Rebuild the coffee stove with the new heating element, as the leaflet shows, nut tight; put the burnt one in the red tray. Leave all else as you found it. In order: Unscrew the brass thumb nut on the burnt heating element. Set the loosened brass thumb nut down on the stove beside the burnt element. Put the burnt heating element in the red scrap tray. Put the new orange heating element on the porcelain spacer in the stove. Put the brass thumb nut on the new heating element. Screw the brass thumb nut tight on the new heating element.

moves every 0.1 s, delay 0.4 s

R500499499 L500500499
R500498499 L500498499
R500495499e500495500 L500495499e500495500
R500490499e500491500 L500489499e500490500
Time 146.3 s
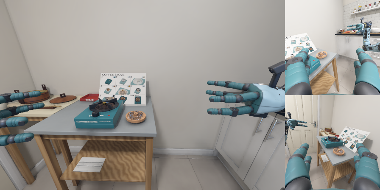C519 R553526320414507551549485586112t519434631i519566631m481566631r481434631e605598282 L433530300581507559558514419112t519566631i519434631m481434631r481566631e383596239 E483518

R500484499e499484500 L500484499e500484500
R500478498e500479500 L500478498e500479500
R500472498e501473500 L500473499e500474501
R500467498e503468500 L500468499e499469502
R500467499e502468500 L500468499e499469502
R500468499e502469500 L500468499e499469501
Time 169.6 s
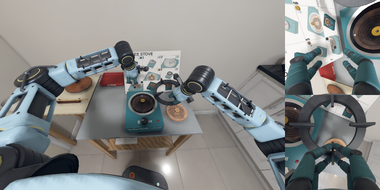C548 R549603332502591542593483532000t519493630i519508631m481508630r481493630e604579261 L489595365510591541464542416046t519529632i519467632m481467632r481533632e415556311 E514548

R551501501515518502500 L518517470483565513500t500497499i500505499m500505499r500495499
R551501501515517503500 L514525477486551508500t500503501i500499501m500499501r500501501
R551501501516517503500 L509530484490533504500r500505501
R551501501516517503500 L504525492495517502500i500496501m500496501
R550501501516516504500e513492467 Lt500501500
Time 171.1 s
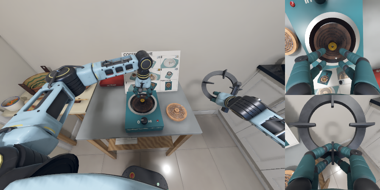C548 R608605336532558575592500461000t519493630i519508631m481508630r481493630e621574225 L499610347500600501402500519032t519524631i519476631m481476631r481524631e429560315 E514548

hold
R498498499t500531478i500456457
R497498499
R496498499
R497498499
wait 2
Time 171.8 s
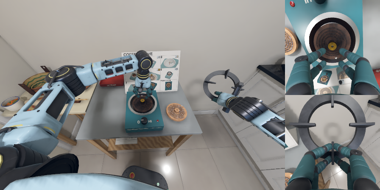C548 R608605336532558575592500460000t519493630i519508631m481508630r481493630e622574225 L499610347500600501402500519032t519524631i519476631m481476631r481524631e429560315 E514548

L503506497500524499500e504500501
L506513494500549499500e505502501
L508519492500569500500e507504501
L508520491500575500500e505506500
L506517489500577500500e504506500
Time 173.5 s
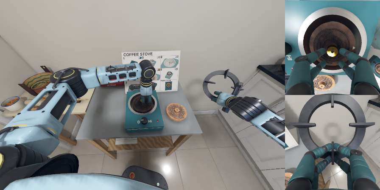C548 R608605336532558575592500460000t519493630i519508631m481508630r481493630e622574225 L503619342500600500494500600032t519524631i519476631m481476631r481524631e431561315 E514548

Lm500505500r500496500
Lt500500499m500505500r500496500
Lt500501500m500505500r500496500
Lm500505500r500496500
Lm500505500r500496500
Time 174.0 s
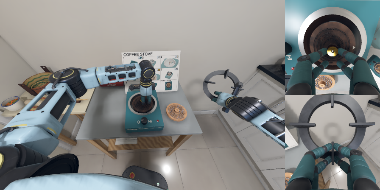C548 R608605336532558575592500460000t518493630i519508631m481508630r481493630e621574225 L503618342501600501494499600024t519520631i519480632m481484631r481518631e430561315 E514548

Lm500505500r500496500
Lm500505500r500496500
Lm500505500r500496500
Lr500496500
Lr500496500
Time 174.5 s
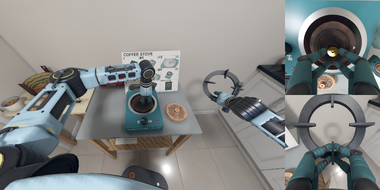C548 R608605336532558575592500460000t518493630i519508631m481508630r481493630e621574225 L503618342501600501494499600025t519522631i519480631m481491631r481512631e430562315 E514548

Lt500495499i500509497m500508496r500493497
Lt500485495i500524490m500522487r500479488
Lt500477489i500536480m500533475r500468477
Lt500476488i500537478m500534473r500467475
Lt500476488i500537477m500534473r500467475
Lt500479491i500534481m500532477r500470479
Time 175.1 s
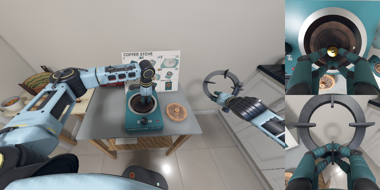C548 R608605336532558575592500460000t518493630i519508631m481508630r481493630e621574225 L503618342501600501494499600022t519520631i519482631m481495631r481507631e430562315 E514548

Lt500477489i500537477m500534473r500467475
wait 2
Rt500530480i500456455 L498498500500494500500
L497498502500486500500
L496498504500467500500
L494498507500448500500
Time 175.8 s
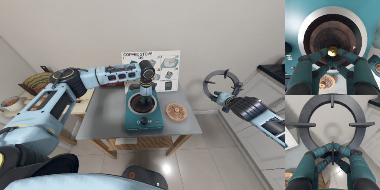C548 R608605336532558575592500460000t518493630i519508631m481508630r481493630e621574225 L503619342501600500494500600018t518518630i519483631m481497630r481506630e430562315 E514548

L492498508500434500500
L490499508500428500500e500502500
L488498506500427500500e498500500
L487498504499426500500e495500499
L486498501499426500500e494501499
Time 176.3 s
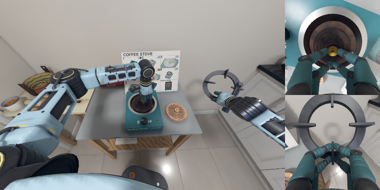C549 R608605336532558575592500460000t518493630i519508630m481508630r481493630e621574225 L503619344501600500448500585018t518518630i519483631m481497630r481506630e430563315 E514548

L486498498499426500500e492503498
L486498495500427500500e491503498
L487498493500427500500e489502497
L489498491499426500500
L490498489499426499500
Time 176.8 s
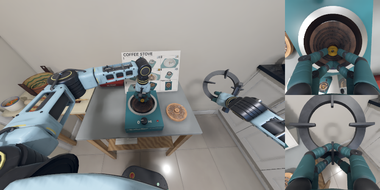C549 R608605336532558575592500460000t518493630i519508630m481508630r481493630e621574224 L498618346501600500400501498018t518518629i519483631m481497630r481506630e428563314 E514548

L493498487499426499500
L495498486499427500500
L498498486499427500500e498503499
L501498486499426500500e499504499
L504498487500426499500e501502500
